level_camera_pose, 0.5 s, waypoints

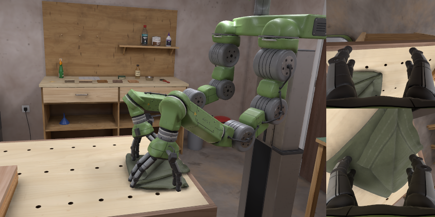R -35 526 1189, 31 94 -13, 86 -34 -37, 126, tips 18 -74 146, 18 74 147, -18 74 147, -18 -74 146. L -4 459 824, -19 98 -5, -94 -20 -26, 126, tips 18 74 147, 18 -74 146, -18 -74 146, -18 74 147. Base. Camera 1478, 1 25 97, 100 -5 0
R491631547531594487586466463126t500500500i500500500m500500500r500500500 L499615456481598495406480474126t500500500i500500500m500500500r500500500 B500500500

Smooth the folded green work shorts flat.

R493631547532594487586466463126r500500501 Lt500499500
